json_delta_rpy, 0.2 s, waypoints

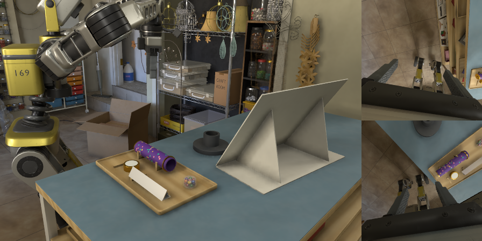R 344 -218 266, -2 2 -100, -7 -100 -2, 64. L 403 169 313, 0 0 -100, 0 -100 0, 110. Base. Camera 119 -1213 441, 30 90 -32, 95 -31 2

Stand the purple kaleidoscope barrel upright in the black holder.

{"right": {"position": {"x": -3.7, "y": -18.4, "z": -19.0}, "rotation": {"roll": 1.8, "pitch": 3.0, "yaw": -7.0}}, "left": {"position": {"x": 0.0, "y": -0.2, "z": 0.1}}, "base": {"forward": -0.1, "left": 0.0, "turn_left": 0.0}}
